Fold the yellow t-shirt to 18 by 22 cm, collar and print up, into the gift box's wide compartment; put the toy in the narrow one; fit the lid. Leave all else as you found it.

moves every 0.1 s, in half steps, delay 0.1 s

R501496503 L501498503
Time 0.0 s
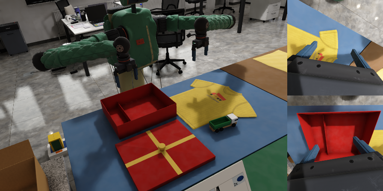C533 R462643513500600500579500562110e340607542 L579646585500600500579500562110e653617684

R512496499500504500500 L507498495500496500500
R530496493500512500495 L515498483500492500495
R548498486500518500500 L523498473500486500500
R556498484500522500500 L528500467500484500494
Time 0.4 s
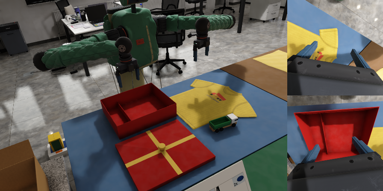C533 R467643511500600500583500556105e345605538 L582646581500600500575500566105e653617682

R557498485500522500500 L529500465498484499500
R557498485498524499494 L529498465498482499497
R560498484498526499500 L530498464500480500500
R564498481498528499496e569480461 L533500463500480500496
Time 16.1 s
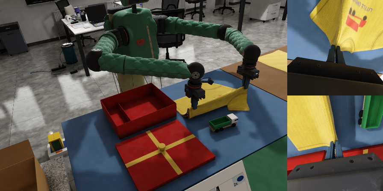C533 R549671481500600500543500410005e426600511 L631671520500600500457500590005e636625647

R512444504496500498500 L513444505496500498500
R514440503495500497500 L514440503495500497500
R516436504494500499500e527476505 L515438501493500496500
R518436500492500498500e531474505 L516436499493500496500
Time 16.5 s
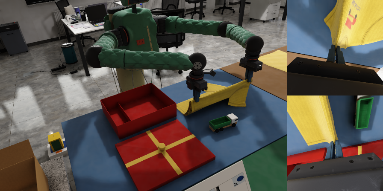C533 R552660481502600498543497410005e427596512 L634660520501600498457502590005e637620648

R519434498493500496500 L519436498493500496500
R518434496493500496500 L520434497493500496500
R518434496493500496500 L520432497493500496500
R518434496493500496500 L518434496493500496500
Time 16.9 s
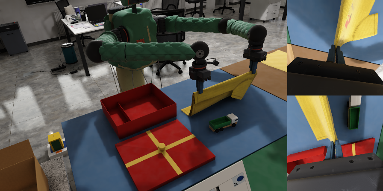C533 R556647480504600493543492410005e429589513 L638647519503600493457508590005e638613649

R516436495492500498500 L517434498493500496500
R515436497492500498500 L515436497493500496500
R513436497493500496500 L513438497493500496500
R511438497493500496500e526478507 L511438497493500496500
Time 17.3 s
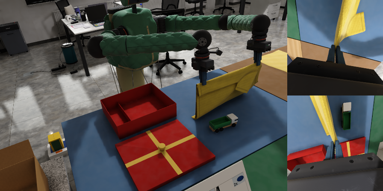C533 R559634479506599488542487410005e431584514 L641634518506599488458513590005e638607649

R507440495495500497500 L508442497495500497500
R508442497495500497500 L508444497495500497500
R508448497495500497500 L508448497495500497500
R508448497494500499500 L508450497495500497500
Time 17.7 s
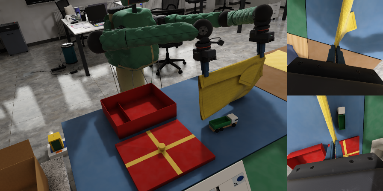C533 R561623478508598484542482411005e432578516 L643623516508598484458518589005e637601649

R508450497494500499500 L508450497495500497500
R507452499495500497500 L507452499495500497500
R504456500495500497500 L504456500494500499500
R503458499495500497500 L504458500494500499500
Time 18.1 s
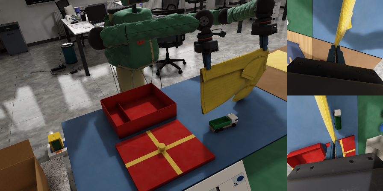C533 R562612476510598480542478412005e434574518 L644612515509598480458522588005e636596648

R505458498 L505458498
R504462497496500498500 L503464499496500498500
R503468499 L503468499496500498500
R500472500496500500500 L502472501496500498500
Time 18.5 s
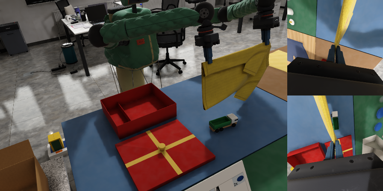C533 R563605475511597478541475412005e435571518 L645605514510597477459525588005e634592648

R501480503 L502480501
R501490503498500499500
Re522504500
hold
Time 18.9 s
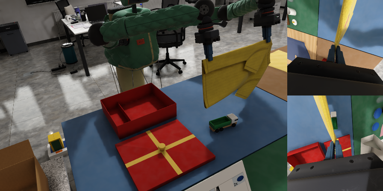C533 R563603475511597477541474413005e435570519 L645603514511597477459526587005e634591647

hold
hold
hold
R500496504 L499496506
R499496506
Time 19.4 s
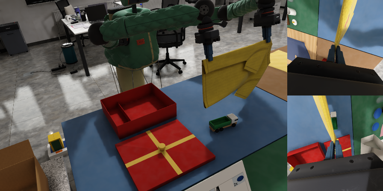C533 R563603475511597477541474413005e435569519 L645603514511597477459526587005e634591647

hold
hold
hold
hold
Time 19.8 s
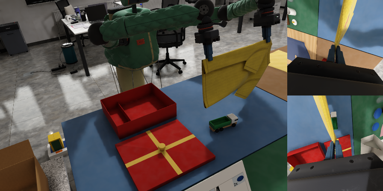C533 R563603475511597477541474413005e435569519 L645603514511597477459526587005e634591648

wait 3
L498496504
R499498506 L496498507
R496504512498500499500 L495504513498500499500
R494508517 L495510518496500498500
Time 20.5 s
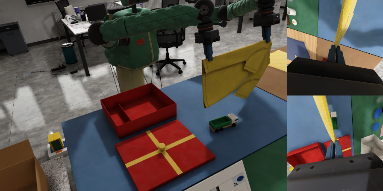C533 R563603476511597477541474413005e434569519 L645603514511597477459526587005e634591648

R490510520496500498500 L493512521496500498500
R491512522496500498500 L492512520496500498500
R491514522496500498500 L491514522496500498500
R490516524496500498500 L490516524496500498500
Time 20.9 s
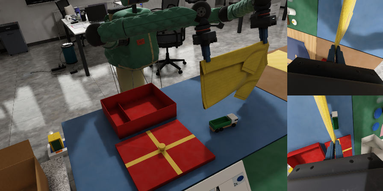C533 R561606479513596474541471413005e430571518 L643606518512596474459529587005e639594654

R489516526496500500500 L489518526496500498500
R488518528496500498500 L488520528496500500500
R486520531496500498500 L486520531496500500500
R485524533496500498500 L485522533496500498500
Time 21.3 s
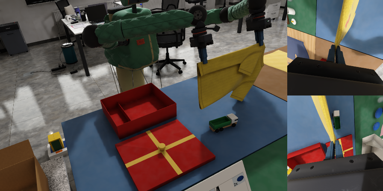C533 R559611484514595472540469414005e425572518 L641611523513595471460532586005e643598660

R484526535496500498500 L484526535496500498500
R483528536495500497500 L484530535496500498500
R483530538e490510497 L484532539495500497500
R482532540496500498500 L483532541495500497500
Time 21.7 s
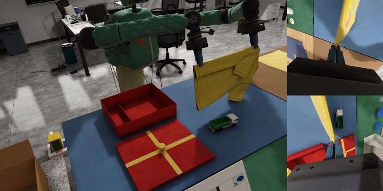C533 R556616490515594469540465415005e421574517 L638616529515594469460534585005e646601666

R481530542494500499500 L481532542494500499500
R481534542495500497500 L481534542494500499500
R481536542495500497500 L480536544
R478540543495500497500 L480540544496500498500
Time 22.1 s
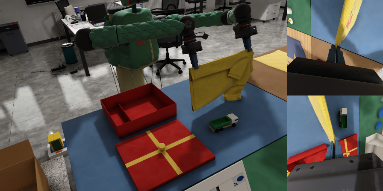C533 R552624499517592465539461417005e415576517 L634625538517592464461539583005e651608678

R479540545495500497500 L480538544495500497500
R479538545496500498500 L480538544495500497500
R479538545495500497500 L479540545495500497500
R480538544494500499500e500514496 L480540544495500497500
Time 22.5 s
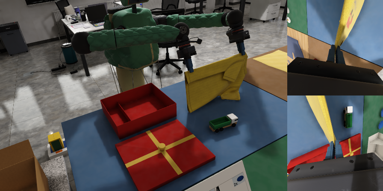C533 R548632507518591462539458418005e412579517 L630632546518591462461542582005e654612685

R480542544494500499500e500512496 L479540545494500499500
R479542545495500497500 L479542545492500498500
R479542545495500497500 L477540544493500496500
R477542544493500496500 L477544544495500497500
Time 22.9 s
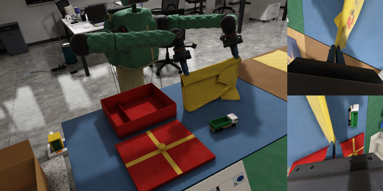C533 R544641516520588458538453420005e409581516 L626641554520588457462547580005e656617695

R478542543493500496500 L478540543495500497500e506522537
R479544545495500497500e507518495 L480542544495500497500
R480542544495500497500 L480542544495500497500
R480538544495500497500 L478540543493500496500
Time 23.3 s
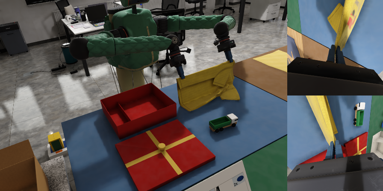C533 R540652526522586453537448423005e408585516 L622651564522586453463552577005e658621707

R478546543495500497500 L480546544495500497500
R480540539494500499500 L480540539495500497500
R480540539494500499500 L480538539495500497500
R482538540495500497500 L480538539495500497500
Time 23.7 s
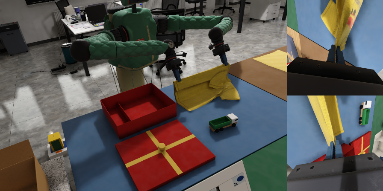C533 R536661534524583450536444425005e409589514 L618661573524583450464556575005e658627715

R481536537496500498500e516518495 L483536538
R481536537496500498500e516514495 L482536536496500500500
R482534536496500498500 L482534536496500498500
R483534534496502498500 L483534534496500498500
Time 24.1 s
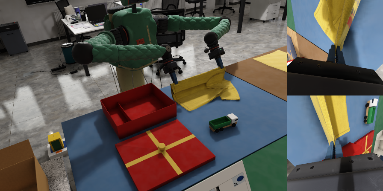C533 R533668541525581447535442427005e410591514 L614668579525581447465558573005e658630721

R484534532496502498500 L482534531496500498500
R484532530496500498500 L484530530496500498500
R484530530496500498500 L484530530496500498500
R484530530496500498500 L484528530496500498500
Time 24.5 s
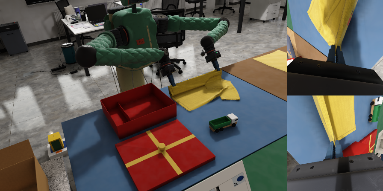C533 R530675547526580445534439428005e413596513 L611676586526580445465560572005e657634727

R485526528496500498500 L486526527496500498500
R484526526e521516498 L486526527
R485524524498500499500 L485524524496500498500
R486522522496500498500 L488522523
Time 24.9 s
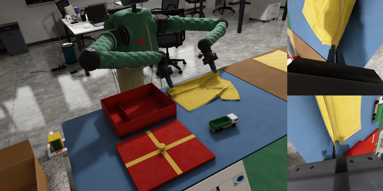C533 R527682553527578443533437429005e417600512 L609682592527578443466563570005e656637732

R487522520 L489520521498500499500
R492516516498500499500 L490514515498500499500
L494506508
hold
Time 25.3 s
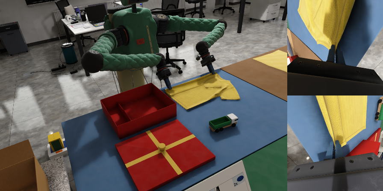C533 R525686557527577442532436430005e420603511 L607686596527577442467564569005e656639736

hold
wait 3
R496498498 L496498498
R495500497 L495498497
hold
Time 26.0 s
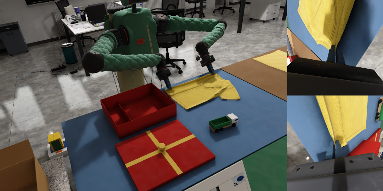C533 R525686557527577442533436431005e420604511 L607687596527577442467564569005e656639736

R497498501 L498496499
hold
hold
hold
R497498501500500500506 L497496501500500500505
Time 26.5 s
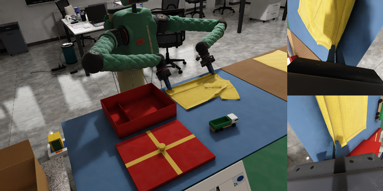C533 R525687557527577442533436431005e420604511 L607687596527577442467564569005e656639736

hold
R497496501
L497496501
hold
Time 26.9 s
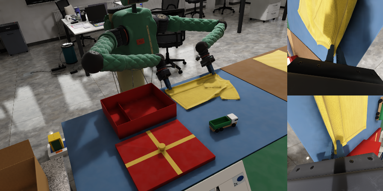C533 R525686557527577442533436431011e420604511 L606687596527577442467564569009e656639736

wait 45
R497498501500500500510 L497496501500500500511
R496496503 L496496503
R496494503500500500520 L496494503501500498520
R497492505 L495492504
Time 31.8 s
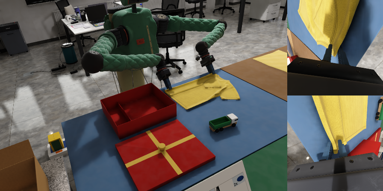C533 R524686557527577442533436431030e420603511 L606686596527577442467564569030e656639736

R497492505 L495492504
R495492506 L496490507
R494490508502500501503 L495488509502500501503
R492486512504500502500 L492484512504500502500
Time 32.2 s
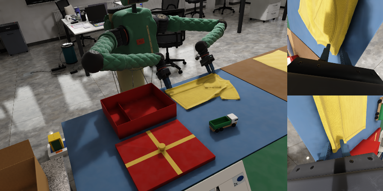C533 R524685558527577442533436431031e420603511 L606685597527577442467564569031e656639736

R492482516505500503500 L490482515505500503500
R490480520 L487480520505500503500
R492484516504500502500 L488480523504500502500
L492486516
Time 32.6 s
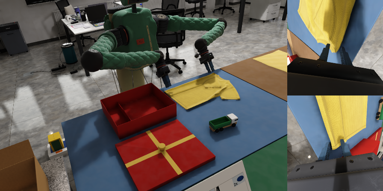C533 R523682561526579444534438429034e420601511 L604682600526579445466561571034e656637737

R496496503 L496492507502500501500
R497498501
hold
R497496501500500500503 L498496499500500500503
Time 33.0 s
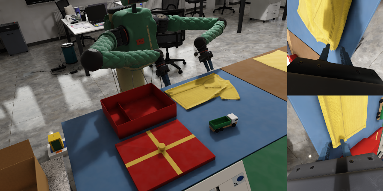C533 R522681562526580445534439428034e419601512 L604681602525580446465560572034e656636739

R499488497502500501500 L498486495502500501500
R501478494506500501504e487482504 L500476491506500501500
R503472490508500502500 L500470487508500502500e507484470
R503470490509500505500 L501470485509500505500e506482467
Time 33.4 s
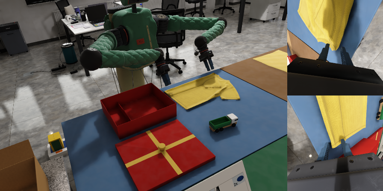C533 R523679561525581447535441427038e418599512 L604679601525581447465558573037e656635737

R504468488511500505500 L501466480509500505500
R506468485511500506500 L502468479511500506500
R506468480512500504500 L504468475511500506503
R507472479512500504503 L504472471511500505500
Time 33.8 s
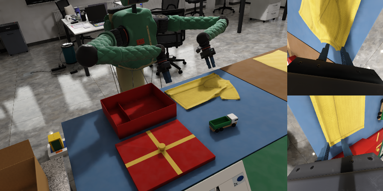C533 R524673559522585452536448423038e414594513 L605673597522585453463552577037e657631730

R508476475511500506500 L506476467513500505500
R511482474512500506500 L508482463513500505500
R513490471512500506500 L508488459512500506500
R513494466513500505500e495502502 L508492454512500506500
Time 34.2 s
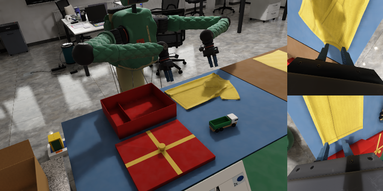C533 R527669553518590461539457418041e409592514 L607668589518590461461543582040e658628718

R515498463513500505500e496502500 L510496449512500506500
R516498461511500505500 L512498446511500505500
R518500457511500505500 L513498439512500504500
R519500454512500506500 L515498436512500504500
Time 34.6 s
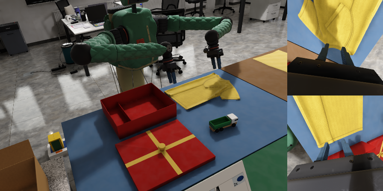C533 R530669545514594469540466415041e408593514 L609668578514594470459533585040e657627705

R520502452513500505500 L515500431511500505500e488498419
R522502448512500504500 L516504430512500506500e486498418
R522504448511500506500 L517506428511500506500
R523508447511500505500 L517508423511500505500
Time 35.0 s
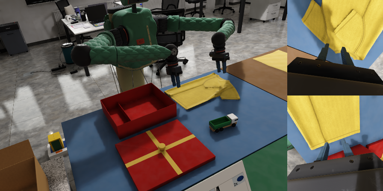C533 R534670536511597477541475413041e408594514 L612669565510597477458525588040e655626694

R525510448511500506500e530510495 L518510422512500504500
R524514445511500506500e528514494 L518512422512500504500
R524514445510500503500e534516495 L519514424509500505500
R523516447510500503500 L519516424507500504500
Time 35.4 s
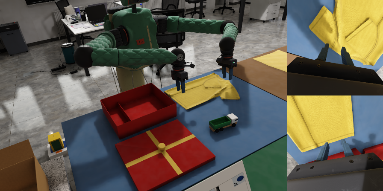C533 R540673522506599486542485411041e413596513 L617672546506599487457514589040e649627672

R524516449509500505500 L517518428507500504500
R523520451509500505500 L517518428507500504500
R522522453507500504500 L518520430507500504500
R521520455505500503500 L517522437508500502500
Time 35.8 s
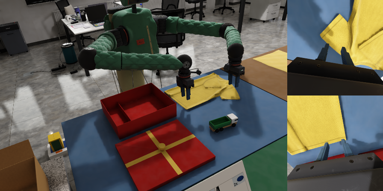C533 R545678511503600494542493410041e418600512 L620677530502600494457507590040e642628657

R521520459505500503500 L514520442506500501500
R517518466505500503500 L513518448504500502500
R508510480 L509510469502500501500
R503500495
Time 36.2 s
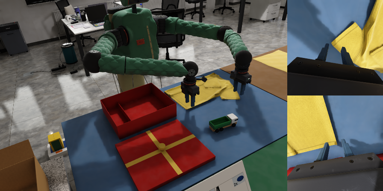C533 R548682503501600498543497410041e423602511 L623681519501600498457502590040e636629647

hold
hold
hold
hold
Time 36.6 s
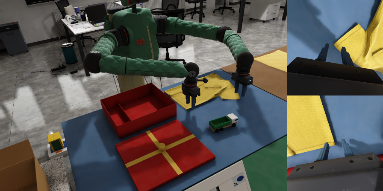C533 R548682502501600498543497410041e423603511 L623681518501600498457502590040e635629646

R502500501 L502500501
R504498502e521502499 L503500504
R503496504
hold
